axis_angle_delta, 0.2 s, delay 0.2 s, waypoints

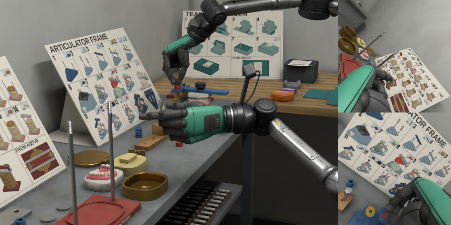R 674 -86 147, 2 -1 -100, 100 -3 2, 0, tips 15 37 124, 24 52 126, 7 52 125, -10 40 66, -21 39 60. L 552 315 168, 99 -13 -1, -13 -99 -1, 63, tips 14 6 124, 15 -100 125, 6 -43 74, -10 -41 66, -21 -39 60. Base. Camera 94 1347 479, 37 -89 -27, -92 -38 -1

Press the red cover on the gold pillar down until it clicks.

right position: 0.0 0.0 -0.7; rotation: 0.14 0.99 -0.09 0.1; thumb: 0.0 0.4 0.0; index: -0.1 -0.3 -0.1; middle: 0.0 -0.3 -0.1; ring: 0.0 0.1 0.0; little: 0.0 0.0 0.0
left position: 0.0 0.0 0.0; rotation: -0.22 -0.20 -0.96 0.3; gripper: 6.3; thumb: 0.0 0.0 0.0; index: -0.1 0.0 0.0; middle: 0.0 0.0 0.0; ring: 0.0 0.0 0.0; little: 0.1 0.0 -0.1
base: 0.0 0.0 0.0
